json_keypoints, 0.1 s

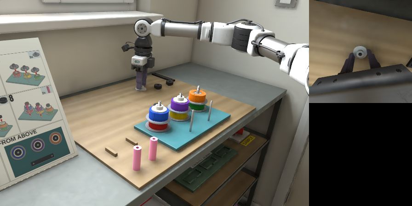R 873 -46 31, 0 0 -100, 39 -92 0, 38. Base. Camera 185 676 404, 59 -70 -41, -74 -67 7
{"arm": {"points": [872.6, -45.5, 150.9, 861.3, -19.1, 30.9, 883.8, -72.5, 31.0]}, "base": [0.0, 0.0, 0.000]}

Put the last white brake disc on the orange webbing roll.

{"arm": {"points": [872.5, -45.6, 146.9, 866.3, -31.1, 26.9, 878.7, -60.5, 27.0]}, "base": [0.0, -0.1, 0.000]}
